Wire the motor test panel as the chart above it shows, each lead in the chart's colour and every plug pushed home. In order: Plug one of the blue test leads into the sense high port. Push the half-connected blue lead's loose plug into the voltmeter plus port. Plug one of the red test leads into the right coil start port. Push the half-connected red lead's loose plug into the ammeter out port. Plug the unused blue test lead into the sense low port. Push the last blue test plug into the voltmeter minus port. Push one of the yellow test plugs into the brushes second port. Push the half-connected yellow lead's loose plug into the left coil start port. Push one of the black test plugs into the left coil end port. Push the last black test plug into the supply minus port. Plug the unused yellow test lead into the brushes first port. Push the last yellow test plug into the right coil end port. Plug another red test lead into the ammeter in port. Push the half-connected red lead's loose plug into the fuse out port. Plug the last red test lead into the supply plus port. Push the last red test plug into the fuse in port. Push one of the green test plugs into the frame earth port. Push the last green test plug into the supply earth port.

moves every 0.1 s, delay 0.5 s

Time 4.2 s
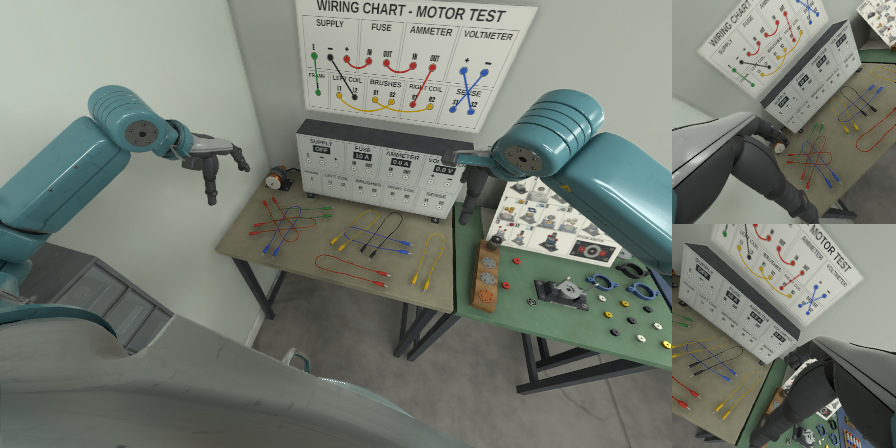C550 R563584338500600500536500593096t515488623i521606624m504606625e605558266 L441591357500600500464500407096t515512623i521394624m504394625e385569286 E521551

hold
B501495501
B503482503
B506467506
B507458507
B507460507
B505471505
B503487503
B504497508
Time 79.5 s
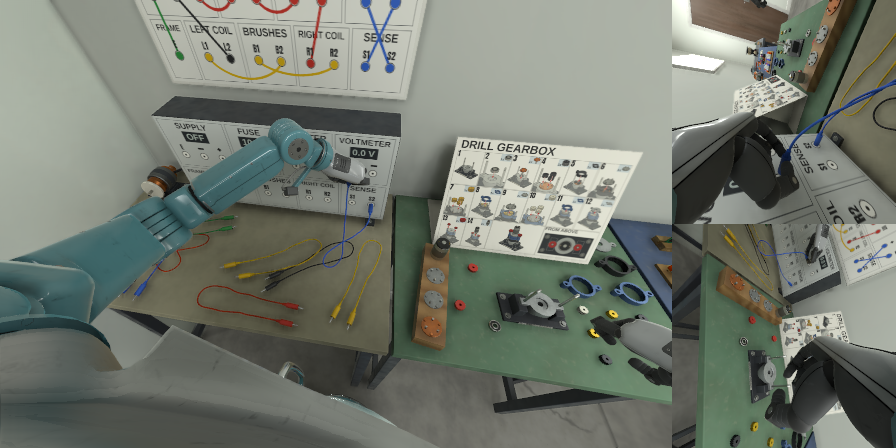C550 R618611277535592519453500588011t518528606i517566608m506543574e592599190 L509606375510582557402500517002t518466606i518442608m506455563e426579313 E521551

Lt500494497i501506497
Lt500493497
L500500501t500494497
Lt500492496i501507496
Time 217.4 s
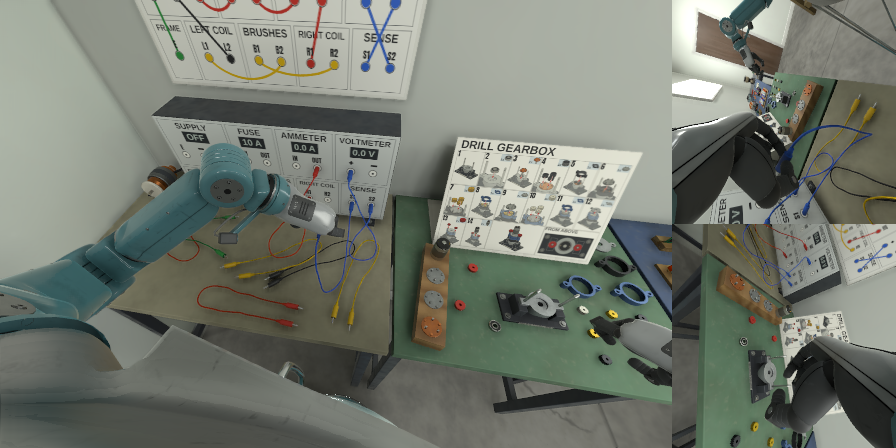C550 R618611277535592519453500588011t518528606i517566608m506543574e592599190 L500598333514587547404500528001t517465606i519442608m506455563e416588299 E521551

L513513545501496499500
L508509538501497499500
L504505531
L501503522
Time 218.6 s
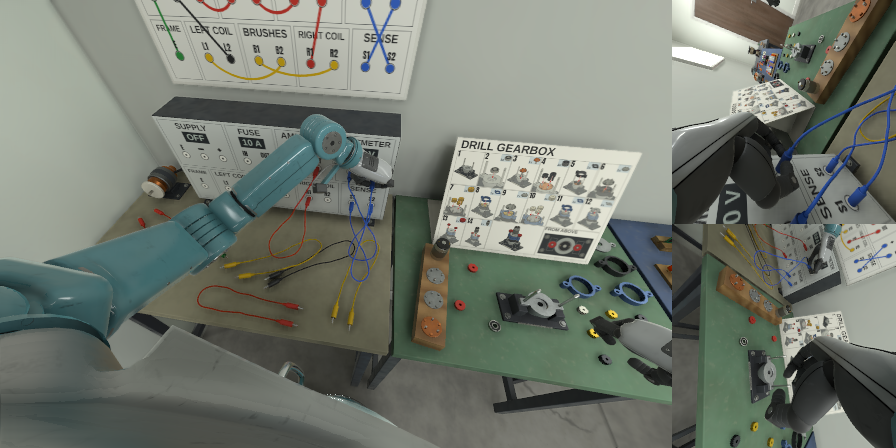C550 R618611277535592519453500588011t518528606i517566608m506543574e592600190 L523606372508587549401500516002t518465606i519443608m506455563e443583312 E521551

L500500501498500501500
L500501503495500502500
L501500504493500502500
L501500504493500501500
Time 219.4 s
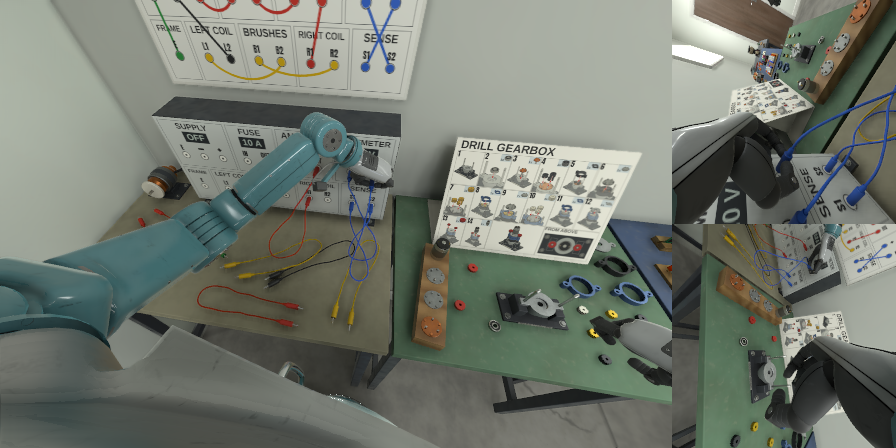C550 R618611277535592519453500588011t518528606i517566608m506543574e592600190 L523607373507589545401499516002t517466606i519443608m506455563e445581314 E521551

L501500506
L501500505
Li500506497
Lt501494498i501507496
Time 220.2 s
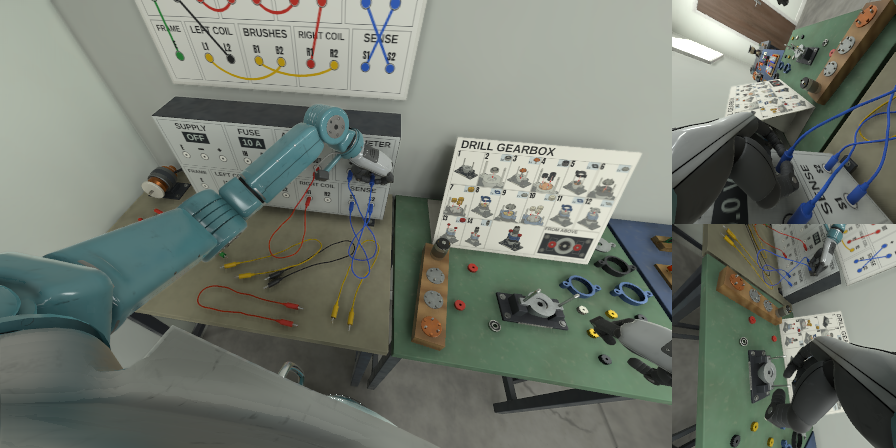C550 R618611277535592519453500588011t518528606i517566608m506543574e592600190 L524607376506592540401500516002t518466606i519443608m506455563e449578316 E521551

L500500505500503500500t501488494i502512492
L500500507500503500500t501486493i503513491
L500500508500502500500t501484491i503515490
L501500509500503500500t501481489i503517488
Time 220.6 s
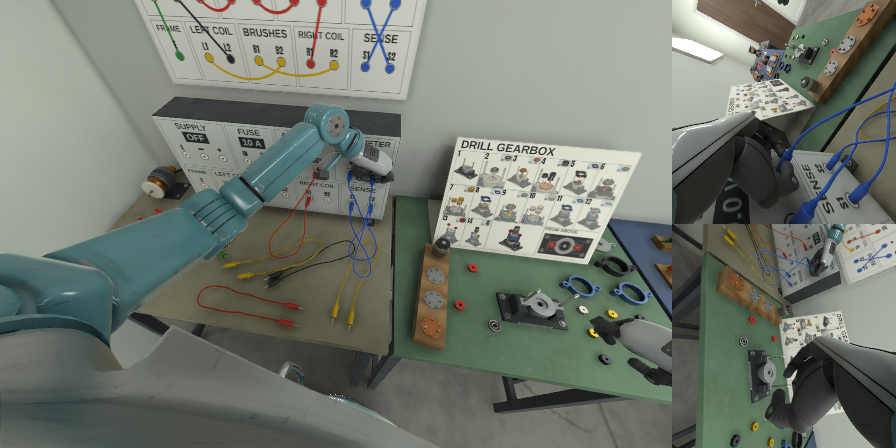C550 R618611277535592519453500588011t518528606i517566608m506543574e592600190 L524607376506592540401500516002t518466606i519443608m506455563e449578316 E521551

L500500510500503500500t501479487i504519486
L500499510501503500500t502477485i505521484
L500499511501502500500t501475483i505523482
L500499513501502500500
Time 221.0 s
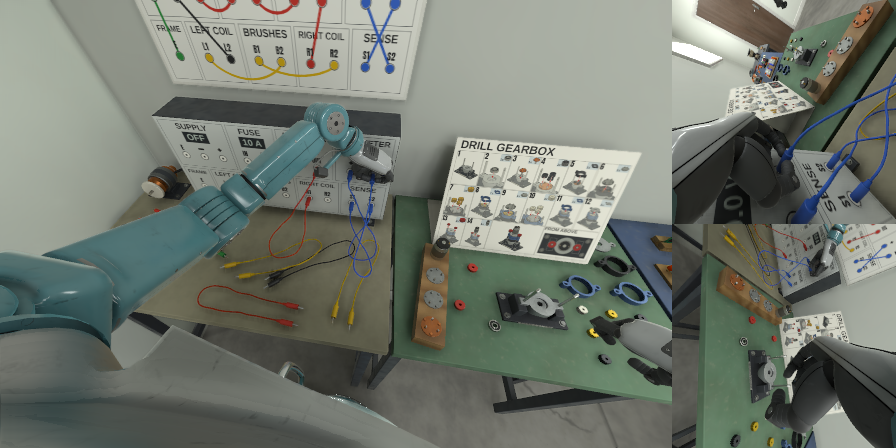C550 R618611277535592519453500588011t518528606i517566608m506543574e592600190 L524607378508592539402500520001t519465606i519443607m506455563e450577317 E521551

L500499514501502500500t500475483i505523484
hold
L500499513
hold
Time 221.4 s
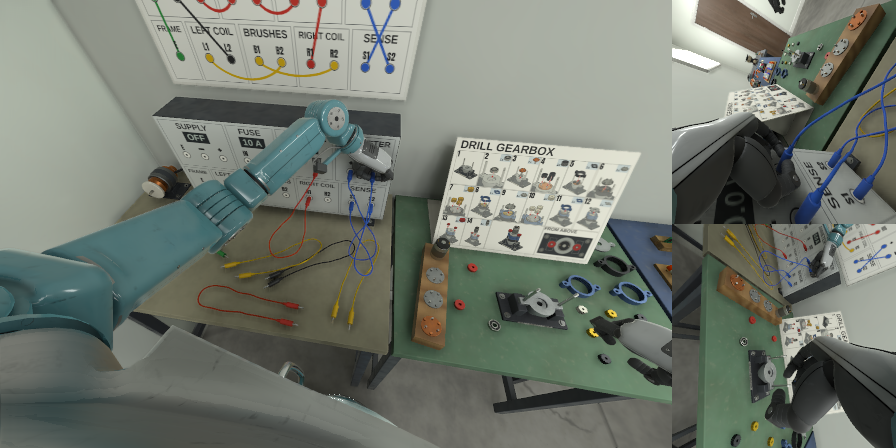C550 R618611277535592519453500588011t518528606i517566608m506543574e592600191 L525607379510592539403500525001t521465606i519443607m506455563e452575319 E521551

hold
L501502503500500500500
hold
hold
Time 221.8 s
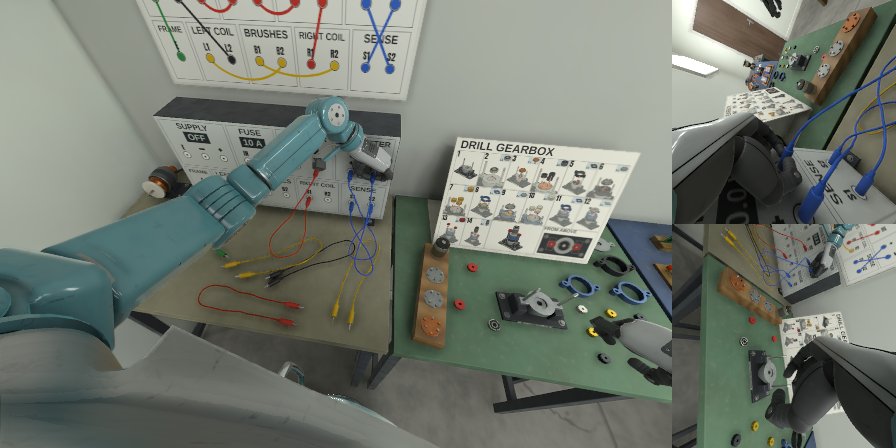C550 R618611277535592519453500588011t518528606i517566608m506543574e592600191 L525607380510592538404499528000t523463605i519443607m506455563e453573320 E521551

hold
L501501501500500500500
hold
hold
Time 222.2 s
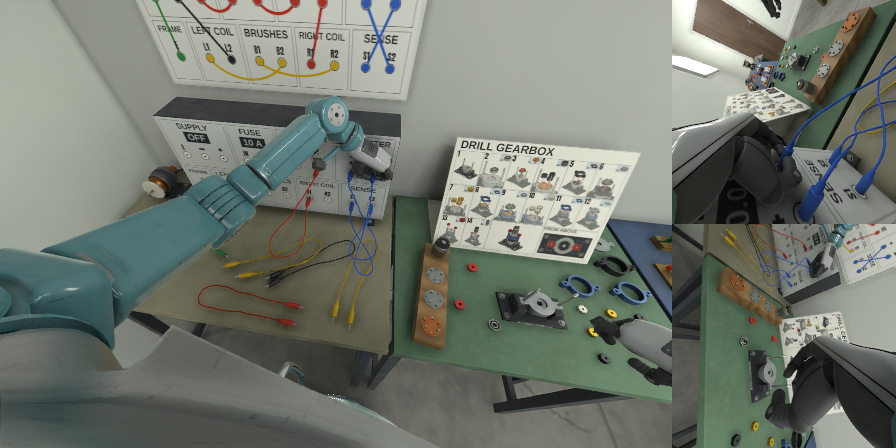C550 R618611277535592519453500588011t518528606i517566608m506543574e592600190 L525607380511592539404499528000t523463605i519443608m506455563e452574319 E521551

hold
L500500500
hold
Lt500477483i506524481
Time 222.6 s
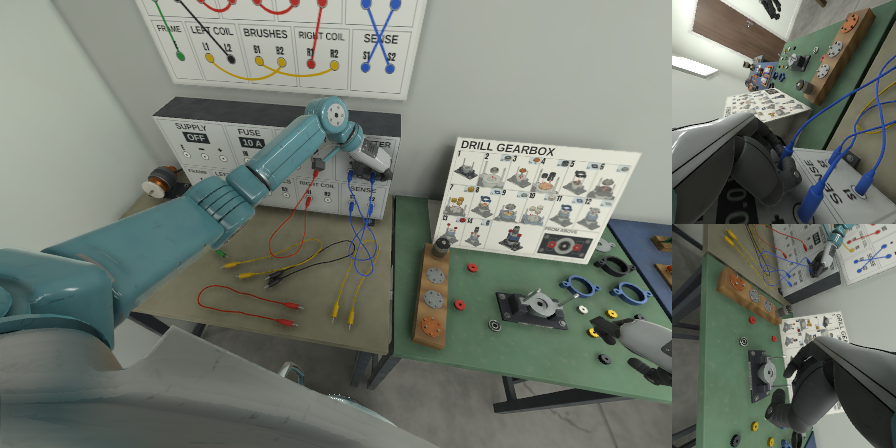C550 R618611277535592519453500588011t518528606i517566608m506543574e592600190 L525607379511592538404499529000t522463605i518443608m506455563e452574318 E521551

L501500501
hold
L501500504t499486492i503515491
L501499509500499500500t500499499i500502499
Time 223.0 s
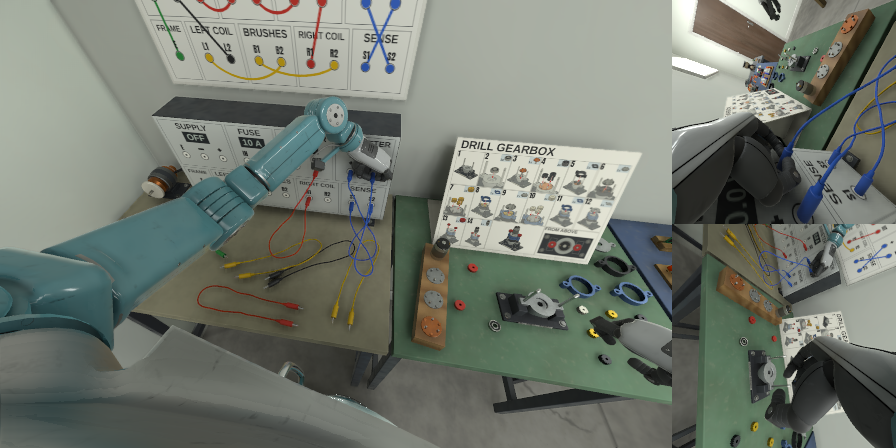C550 R618611277535592519453500588011t518528606i517566608m506543574e592600190 L524607379511592538404499529000t522463606i518443608m506455563e452574318 E521551

L501498512501498499500t500501500i500499500
L501499511t498502500i499499500
Lt499502500i500498500
L500500508t499502500i500498500
Lt498507501i499492499m501500503
Lt496507502i499494500m501501506
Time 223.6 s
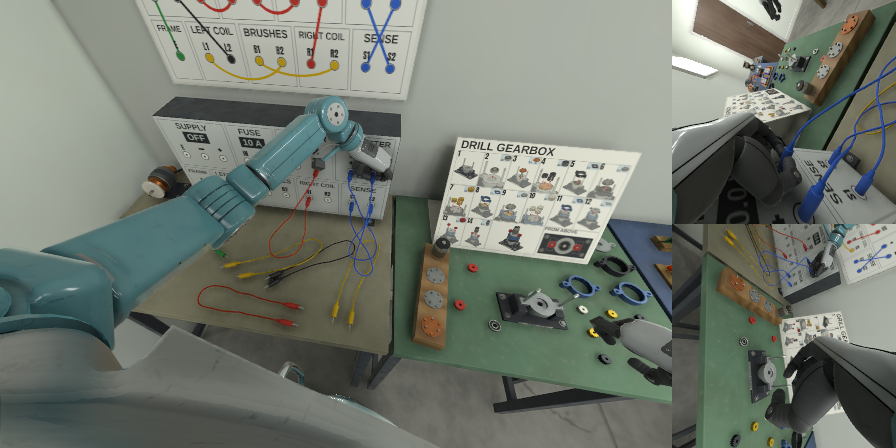C550 R618611277535592519453500588011t518528606i517566608m506543574e592600191 L525607381511592538404499528001t524464606i518442608m506455563e453573319 E521551

Lt496505501m501501511
Lt495503500m500500511
Lt494503500m500499509
Lm500499508
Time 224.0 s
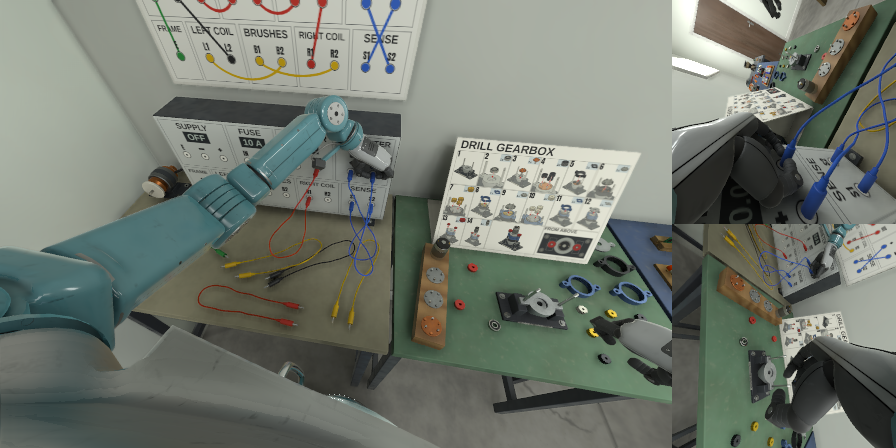C550 R618611277535592519453500588011t518528606i517566608m506543574e592600191 L525606381511591539404500529005t522467606i518439608m506455562e453573319 E521551

L501500509t494502500i500500499m500498509
L501500510499499501500t493502500m499497508
L500498508m499496508
L500497505m499495507
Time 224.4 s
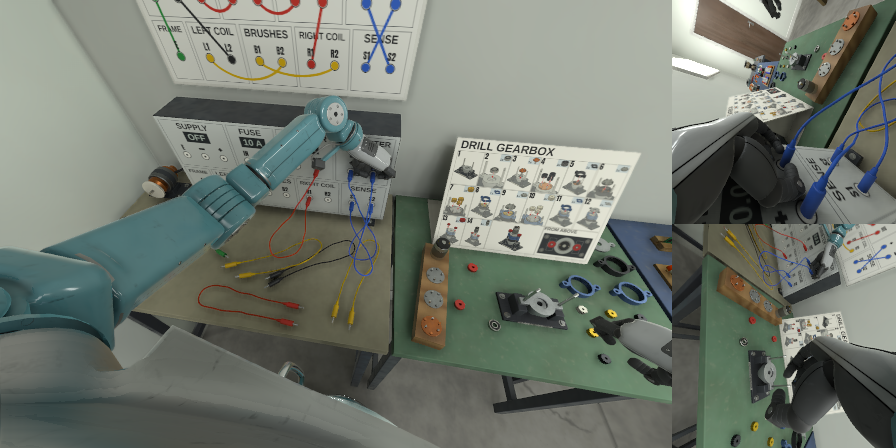C550 R618611277535592519453500588011t518528606i517566608m506543574e593600191 L525606381512591540404500528011t520472606i517434608m507458570e453574319 E521551

L499493498500500501500t494502500
L497488484502500500500
L494485467504500499500m500500501
L490486453506499498500t501499500m500503497
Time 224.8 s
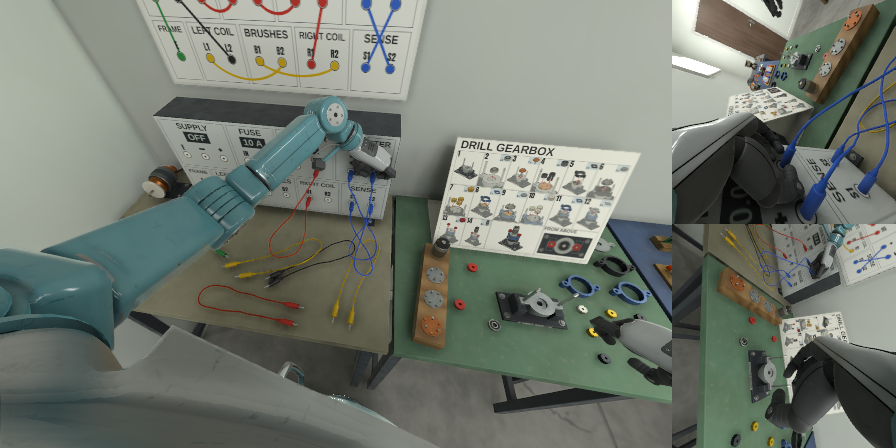C550 R618611277535592519453500588011t518528606i517566608m506543574e593600191 L525606381511591540404500527011t519472606i517434607m507458574e452574319 E521551

L485489447507496498500t504498500m500503496
L478496447506490498500m500502496
L471505450504484499500
L464512456501479500500m500500498e467525464
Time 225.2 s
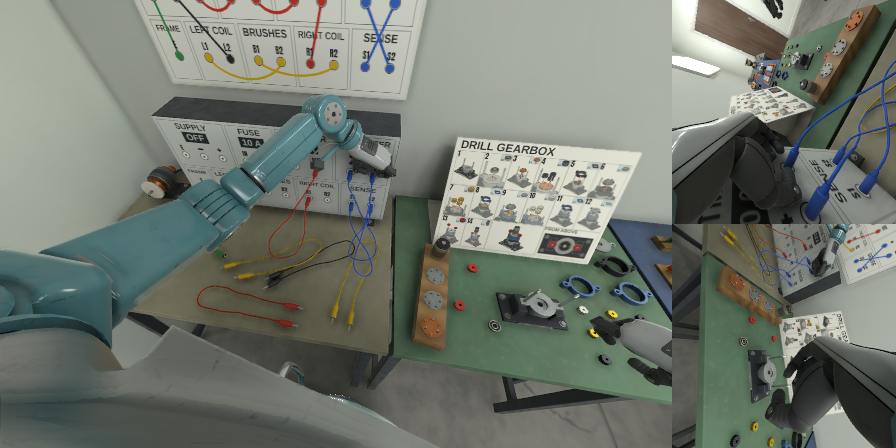C550 R618612277535592519453500588011t518528606i517566608m506543574e592600190 L523602375511590543403500526015t513474606i517434607m506454580e445578316 E521551

L459516466500475500500
L457519479500471500500
L456520491499469500500
L455521498499467500500
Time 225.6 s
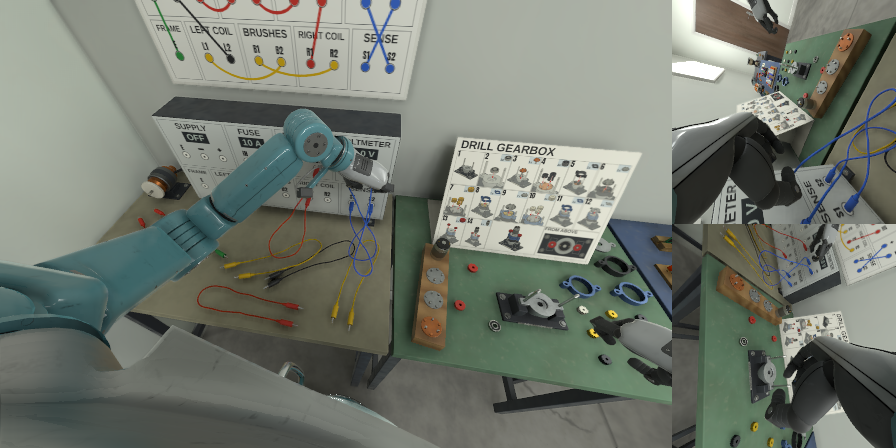C550 R618611277535592519453500588011t518528606i517566608m506543574e592600190 L516599355509585552401500516012t517473606i517434607m506457576e429588305 E521551

L455522502500467500500
L455522503500467500500
L455522503500467501500
L455522503500467501500
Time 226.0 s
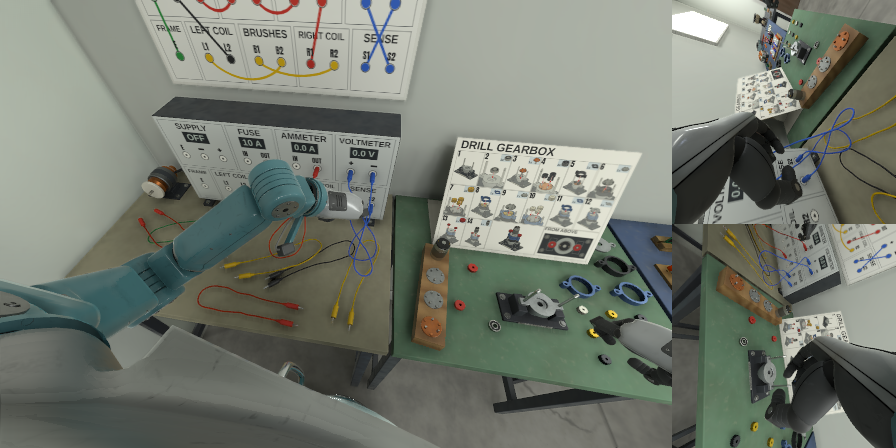C550 R618611277535592519453500588011t518528606i517566608m506543574e592600190 L498606342489584552402501478012t517472606i517434607m506457575e419596290 E521551

L455522503500467501500
L455522503499466500500
L455522503499466500500
L455522502500467501500
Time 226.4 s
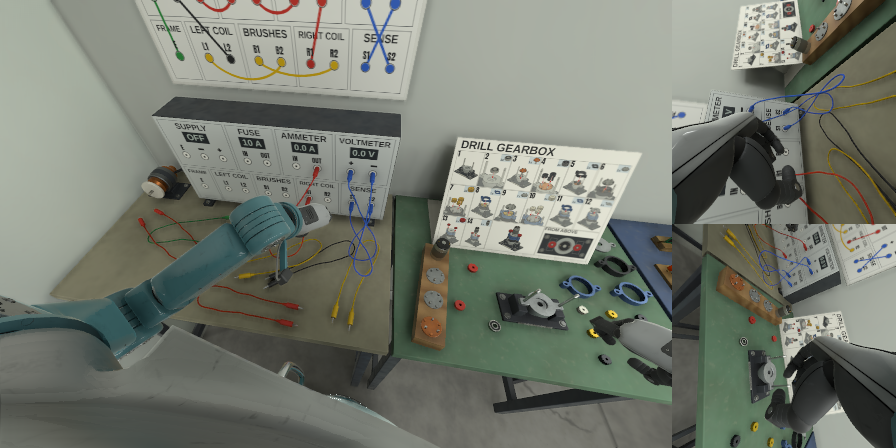C550 R618611277535592519453500588011t518528606i517566608m506543574e592600190 L478615342467585541424501435012t517472606i517434607m506457575e415601278 E521551

L455523502500467501500
L456523503500468500500
L460524502499471500500
L466527500499478500500
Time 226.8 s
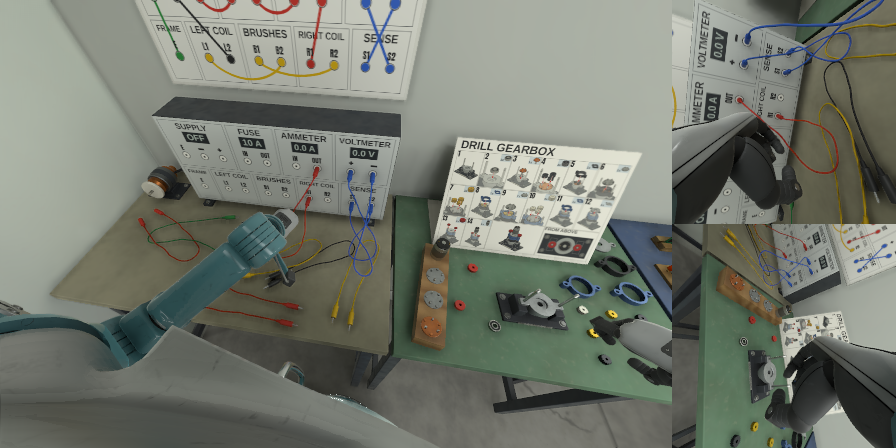C550 R618611277535592519453500588011t518528606i517566608m506543574e592600190 L458624343452585520463501407012t517472606i517434607m506457575e417604269 E521551

L475527500500486500500
L486522499500493501500
L494514499
L498507499
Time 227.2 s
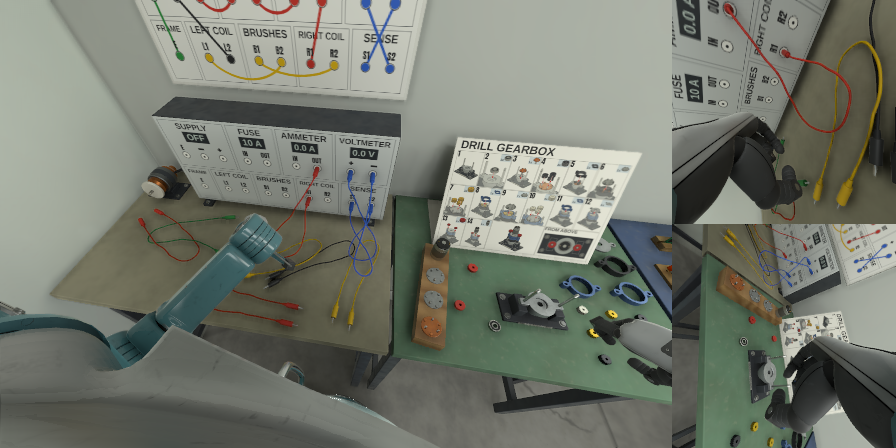C550 R618611277535592519453500588011t518528606i517566608m506543574e592600190 L439633343448585495510501401012t517472606i517434607m506457575e420606266 E521551

hold
hold
hold
hold
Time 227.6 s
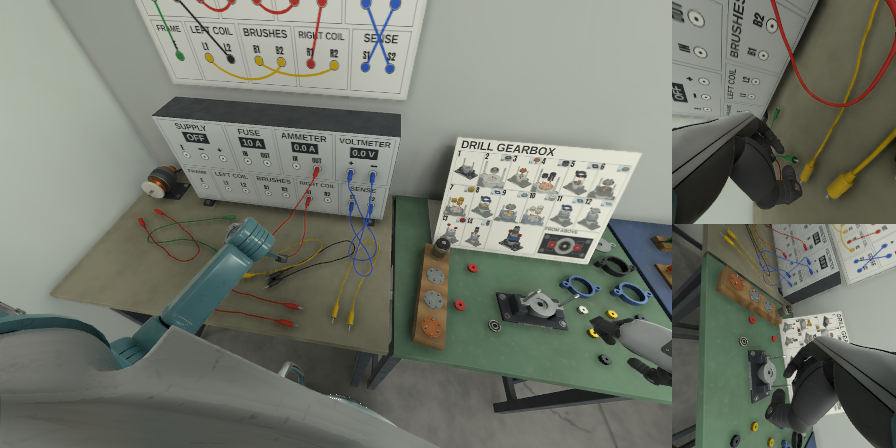C550 R618611277535592519453500588011t518528606i517566608m506543574e592600190 L430643342449585485528500404012t517472606i517434607m506457575e421607264 E521551

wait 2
L497507498
L494514495500501500500
L494516495
L496514498
L497512499
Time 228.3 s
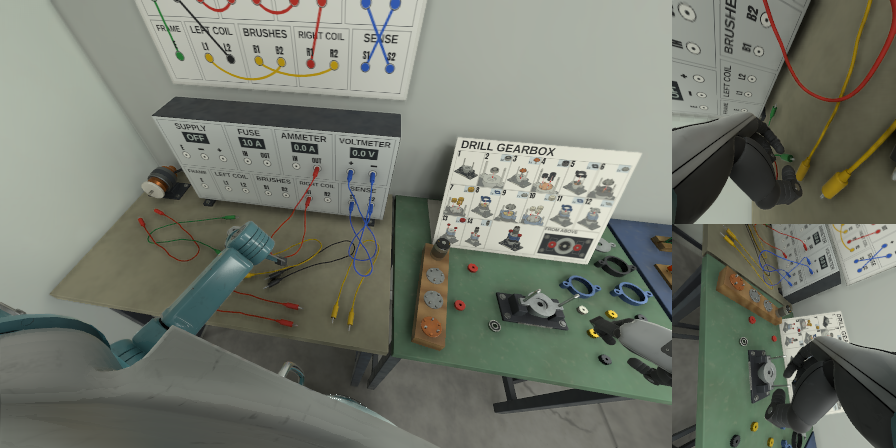C550 R618611277535592519453500588011t518528606i517566608m506543574e592600190 L430644342449585485528500404012t517472606i517434607m506457575e421607264 E521551

L498509499
L499505500
L500503500
L500503500
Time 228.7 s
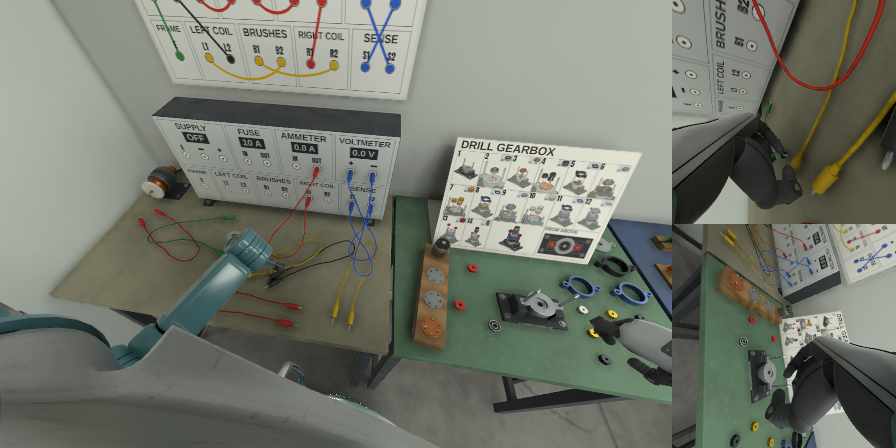C550 R618611277535592519453500588011t518528606i517566608m506543574e592600190 L428649340449585486527500404012t517472606i517434607m506457575e420607261 E521551

Li500500501
hold
Lt501499501
hold
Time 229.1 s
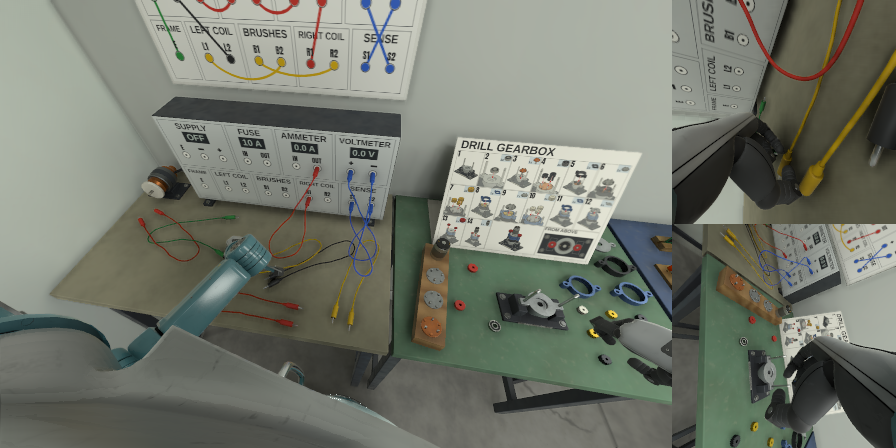C550 R618611277535592519453500588011t518528606i517566608m506543574e592600190 L427653340449585486527500404012t517472606i517434607m506457574e420607261 E521551

hold
hold
Li500500502
Lt501498500i500502501
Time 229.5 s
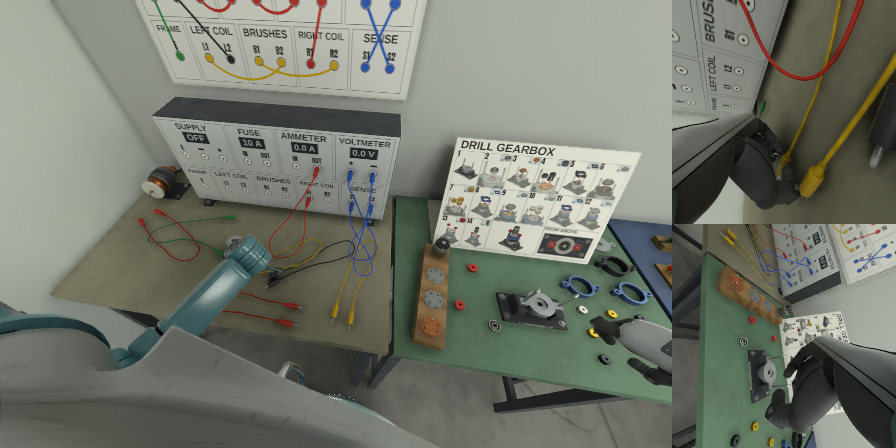C550 R618612277535592519453500588011t518528606i517566608m506543574e592600190 L427653340449585486527501404011t517472606i518435607m506457574e420607261 E521551

Lt501495500i501505500
hold
Li500505500
Li500504500
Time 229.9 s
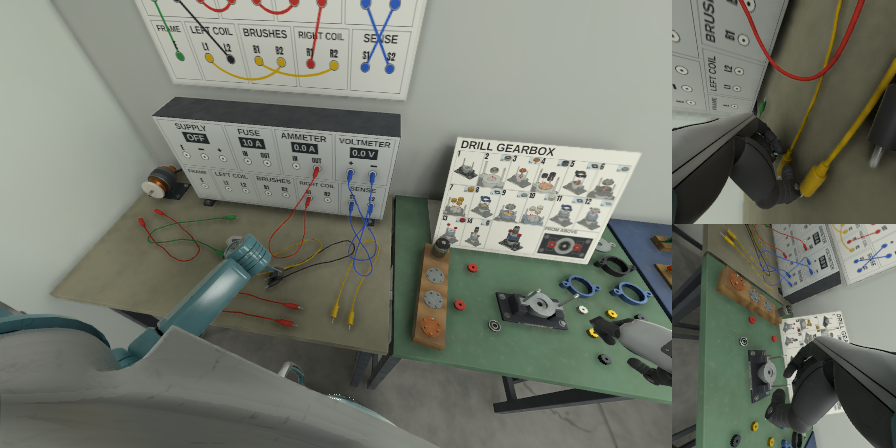C550 R618612277535592519453500588011t518528606i517566608m506543574e592600190 L427653340449585486527501404011t517472606i517435607m506457574e420607261 E521551

Li500504501
Lt500498501i500504501
Lt501500500i500500501
Lt501498498i501503498m500500499
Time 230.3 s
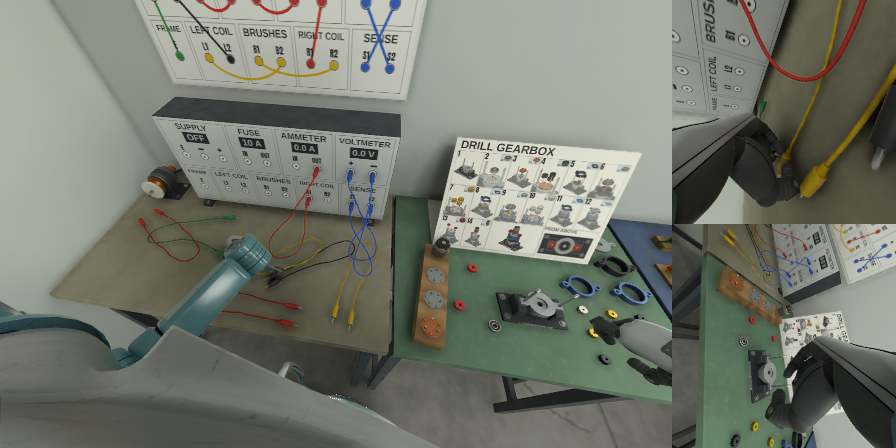C550 R618612277535592519453500588011t518528606i517566608m506543574e592600190 L427653340449585486527501404005t517467606i518438607m506457574e420607261 E521551

Lt501494496i501506496m500500497
L500502499t501491495i501509495
L500498499m500500497
L500493499t501491496i502509496m500500497
